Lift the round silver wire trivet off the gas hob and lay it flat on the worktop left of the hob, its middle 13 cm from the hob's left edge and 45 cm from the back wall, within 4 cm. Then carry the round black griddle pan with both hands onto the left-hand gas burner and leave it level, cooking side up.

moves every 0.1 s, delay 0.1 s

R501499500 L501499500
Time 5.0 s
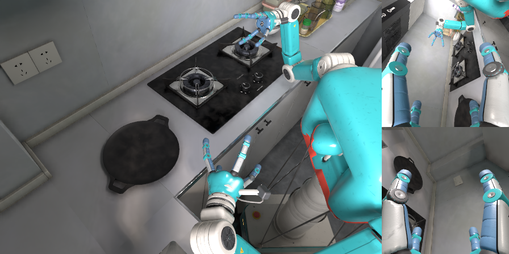C552 R554638479415506448448469580126t500427623i572500623m500572623r428500623e627701498 L527638337527510596590533471126t500573623i573500623m500427623r427500623e565680272

R500499500
R497499500499500499500
R491500500497499498500
R485502500495499497500e489501498
R478504499493499496500e484502496
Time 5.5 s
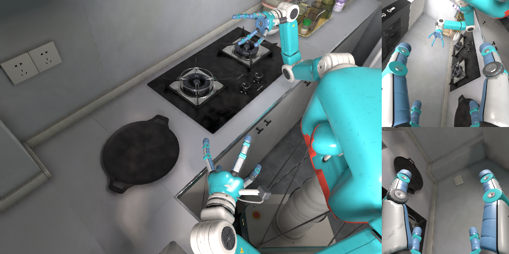C552 R553638479416507447447471580126t500427623i572500623m500572623r428500623e626700498 L527638337527510596590533471126t500573623i573500623m500427623r427500623e565680272

R472506497492499495500e481501496
R466508494491498493500e478500496
R461511491490498491500e475499496
R455513487490498489500e472497495
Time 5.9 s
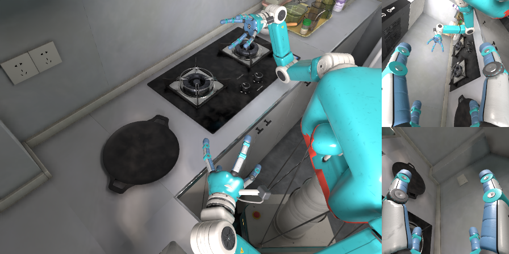C552 R540641477417507444444485581126t500427623i572500623m500572623r428500623e618701496 L527638337527511596590533471126t500573623i573500623m500427623r427500623e565680272

R451515483491498488500e469495493
R449518477492498487500e467494492
R448522472494499485500e467493491
R447524467496500484500
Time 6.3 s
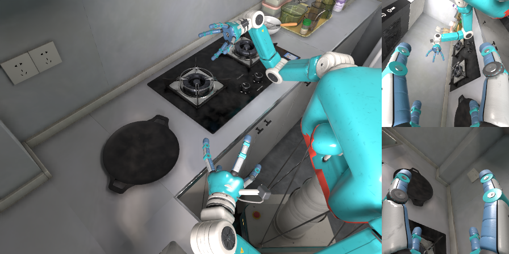C552 R519648469421514440440506580126t500427623i572500623m500572623r428500623e605699493 L527638337527511596590533471126t500573623i573500623m500427623r427500623e565680272

R449526463498500484500
R451529460500501485500
R455530459503502485500e468485488
R459530460506502486500e470482490
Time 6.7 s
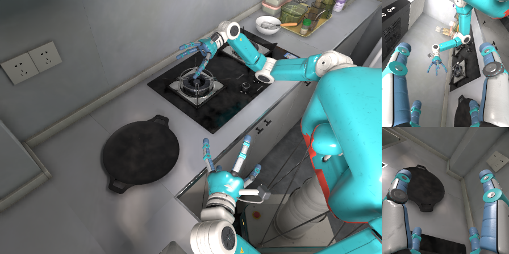C552 R495663451427533440445524580126t500427623i572500623m500572623r428500623e586692487 L527638337527511596590533471126t500573623i573500623m500427623r427500623e565680272

R464530464508503487500e471482489
R468530468509504489500e473482487
R472527473510505491500e476482488
R476525478511506492500e478482488
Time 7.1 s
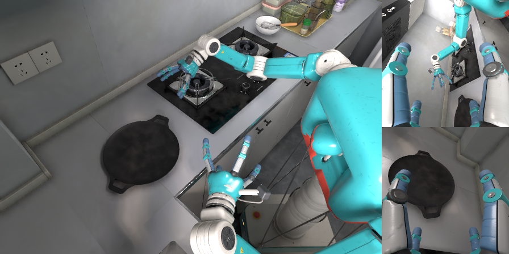C552 R481675437432550447452524584126t500427623i572500623m500572623r428500623e577686483 L527638337527510596590532471126t500573623i573500623m500427623r427500623e565680272

R479523483511506494500e481483489
R482518488511505496500e484484490
R485515493511505497500e486485491
R487511496510504498500e488487492
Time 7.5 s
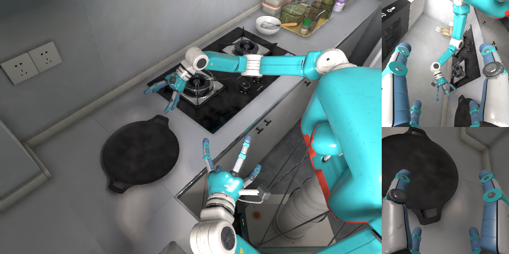C552 R471686430433564462461513591126t500427623i572500623m500572623r428500623e569679478 L527638337527510596590533471126t500573623i573500623m500427623r427500623e565680272

R490508498508504499500e492490494
R493505499506503500500e494492496 L501498500
R496503500504502500500
R498501500502501500500
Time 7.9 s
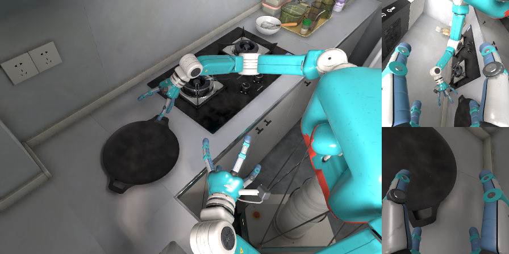C552 R466691429432569475467501594126t500427623i572500623m500572623r428500623e564673474 L527638337527510596590533471126t500573623i573500623m500427623r427500623e565680272

hold
hold
hold
hold
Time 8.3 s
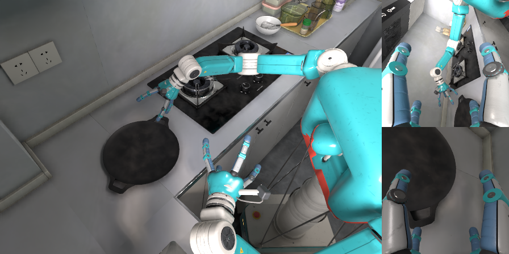C552 R465691429432570476467500594126t500427623i572500623m500572623r428500623e564673474 L527638337527510596590533471126t500573623i573500623m500427623r427500623e565680272

R501498501
R502497501
hold
hold
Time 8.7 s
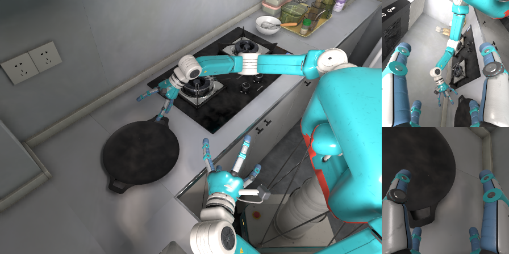C552 R465691429432570476467500594126t500427623i572500623m500572623r428500623e564673474 L527638337527510596590533471126t500573623i573500623m500427623r427500623e565680272

Lt500499500i499500500m500501500r501500500
R498502499501500499500 L501499498500499499500t500491500i491500500m500509500r509500500
R495506498501500497500 L500499496500497497500t500488500i488500500m500512500r512500500
R490512496502500495500 L499499492499494495500t500489500i489500500m500511500r511500500
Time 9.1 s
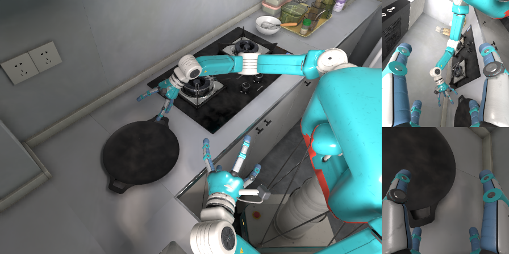C552 R465691430433570477467500595126t500427623i572500623m500572623r428500623e563673474 L527638337527510596590532471126t500570623i570500623m500430623r430500623e565680272

R487518495503500494500 L498500489499491493500t500492500i489500500m500511500r511500500
R487520494502500493500 L498501487499489490500t500494500i489500500m500511500r511500500
R488519495502500494500 L498501485498487488500t500495500i489500500m500511500r511500500
R491516497 L498500484498487488500t500495500i489500500m500511500r511500500
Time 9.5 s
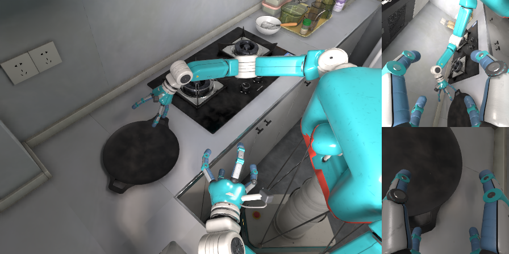C552 R460699428439577479467500595126t500427623i572500623m500572623r428500623e559671465 L526639333516509598596522483099t500557624i556500624m500444624r444500624e569683267

R495513497 L497500484498487489500t500494500i489500500m500511500r511500500
R500509498 L497500484498487489500t500492500i489500500m500511500r511500500
R505505497 L498500484499487488500t500491500i488500500m500512500r512500500
R513500495499499503500 L498501484499487488500t500491500i488500500m500512500r512500500
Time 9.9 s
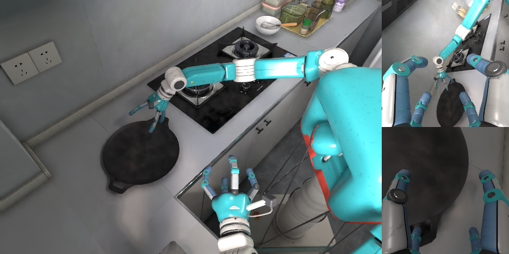C552 R457706426441578480467500595126t500427623i572500623m500572623r428500623e557672461 L524640324495512599600501505077t500549624i541500624m500459624r459500624e576684257

R521497493498499505500 L497500484498487488500t500492500i488500500m500512500r512500500
R527496491498498505500 L497500485498486488500t500489500i494500500m500506500r506500500
R530496486498497505500 L498500485498486489500t500488500i494500500m500506500r506500500
R532496480498496505500r497500499 L498500484498487489500t500488500
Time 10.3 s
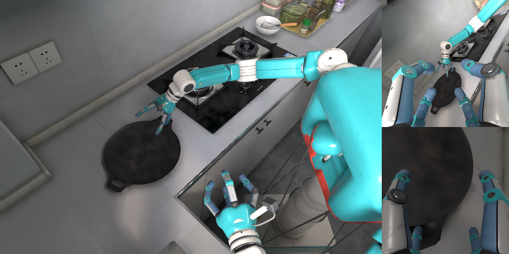C552 R465706423437574477465500594126t500427623i572500623m500572623r430500624e562677468 L522640318480515597596486522056t500539624i530500624m500470624r470500624e581683251

R533497474498495504500r496500498e514517509 L497500484498487488500t500492498i486500496m500514496r514500496
R531497468499494504500e511516502 L497500484498487488500t500496500i498500500m500502500r502500500
R529497464498493504500r496500498e508514498 L497501484498487488500t500498500i501500500m500499500r499500500
R526497462498492504500r496500498e505512495 L497501484498487489500
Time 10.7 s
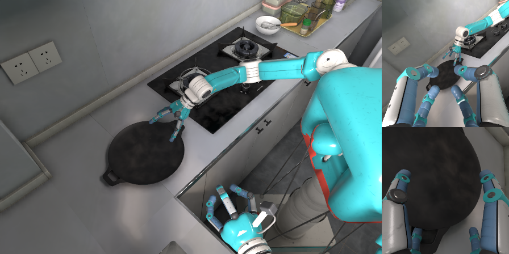C552 R478705412434570470458499591126t500427623i572500623m500572623r429500624e568683473 L520641311464523591586470541036t500527623i522500622m500478622r478500622e586680243

R524498460498491504500r497500499 L496500485498486489500
R520497457497491503500 L496500485499486488500
R516497455497491503500 L497500484499487488500
R512497454497491504500 L497500484498487488500
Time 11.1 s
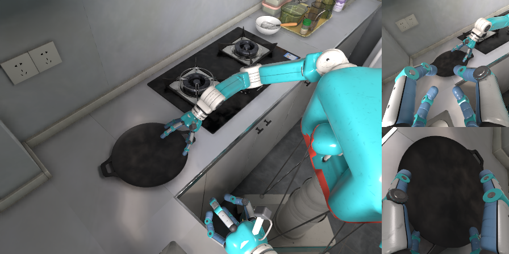C552 R489704392436564458445500584126t500427623i572500623m500572623r424500622e569688467 L518642303450534580567456560040t500527623i526500623m500474623r474500623e592673236

R508497454497491504500r502500501 L497500484498487488500
R503497454497492504500 L497500485498487489500
R499497454497492503500r504500502 L496500485498487489500
R495497454497493502500r505500502e489499466 L496500485498487488500
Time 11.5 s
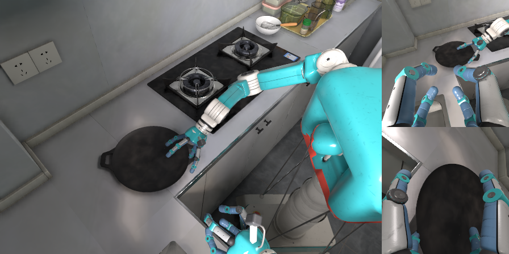C552 R492704375438560449436499577126t500427623i572500623m500572623r423500621e566689459 L516643297443544570548448571040t500527623i526500623m500474623r474500623e594667233

R491498455498493501500r506500503e489495463 L496500484498487488500
R488498456499494500500 L496500486498488490500e499487498
R485498457500495500500r506500502 L497500488498490491500
R482499459500496500500r506500502 L499500492499493494500
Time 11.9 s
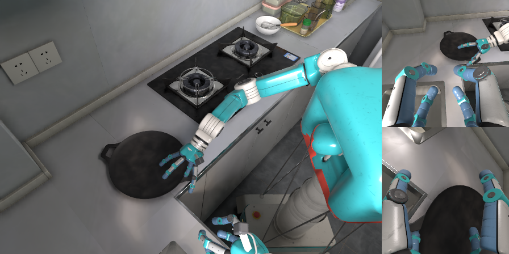C552 R489703355443558441428500570126t500427623i572500623m500572623r425500622e561686444 L514644290440555557524444579040t500527623i526500623m500473623r474500623e594660231

R480498461500496501500 L500498495499495497500
R482498467499497500500
R485498474499498500500r504500502 L501498500500500499500
R489498482 L501499500
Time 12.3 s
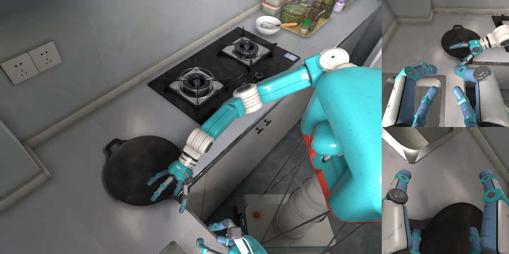C552 R481704338447558438424500565126t500427623i572500623m500572623r427500623e557677425 L513644287439560552514444582040t500527623i526500623m500473623r474500623e594657231

R493498489
R497498495500500500500
Rr504500501
hold
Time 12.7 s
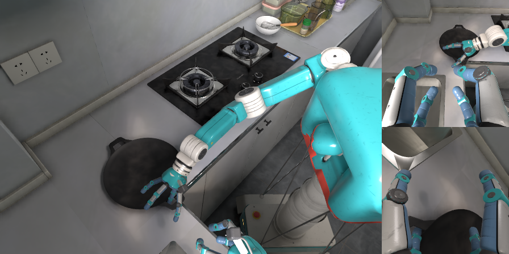C552 R477703333447558438424500565126t500427623i572500623m500572623r428500624e557672416 L513644287440560552514444581040t500527623i526500623m500473623r474500623e594657231

hold
hold
Rr503500501
L502497500
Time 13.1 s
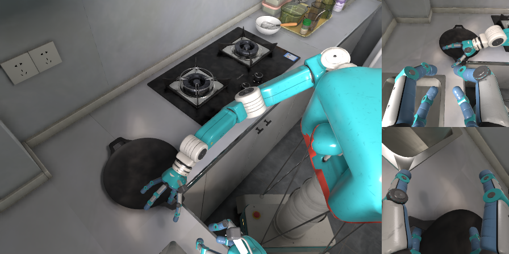C552 R477703333447558438424500565126t500427623i572500623m500572623r428500623e557672416 L513644287440560552514444581040t500527623i526500623m500473623r474500623e594657231

hold
hold
hold
R502495501t500505500i495500500m500495500r501500500
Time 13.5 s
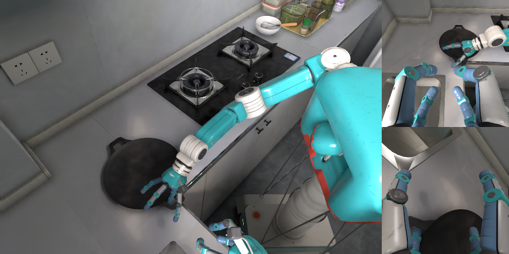C552 R477703333447558438424500565126t500427623i572500623m500572623r428500623e557672416 L513644287440560552514444581040t500527623i526500623m500473623r474500623e594657231

R504491503r499500500
R506483508t500505500
R507477513t500504500i496500500m500496500
R509472521i496500500m500496500r501500500
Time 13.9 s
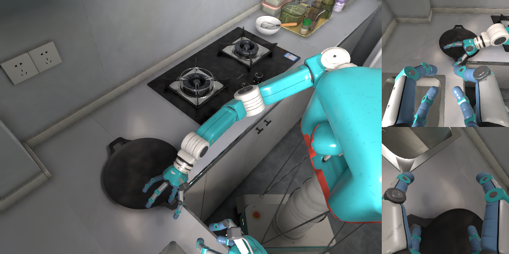C552 R478700334447557438424500565122t500432623i567500624m500567624r427500623e556673420 L513644287440560552514444581040t500527623i526500623m500473623r474500623e594657231

R511470527500501500500t500503500
R511473535500503498500t500501500i501500500m500501500r502500500e498504536
R512478541499507496500t500508502i486500502m500486502r516500504e501507536
R513486546499511494500t500501500i499500500m500499500r503500500e504508538
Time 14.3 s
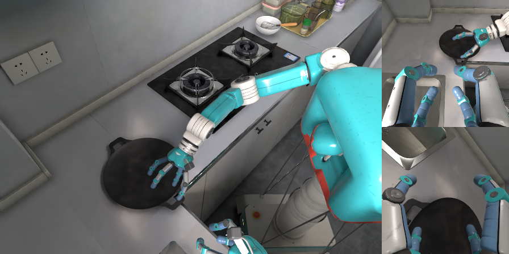C552 R482688346446558439425501566114t500436623i564500624m500564624r428500623e554673434 L513644287440560552514444581040t500527623i526500623m500473623r474500623e594657231

R513491549499513492500r503500499e506507537
R512495551498514492500m500506498r499500497e508508536 L501501503
R512496551498515492500r501500499e510507535 L500505505500499500500
R513496552499515491500t500506501i490500501m500490501r509500502e511505533 L499510510500498500500
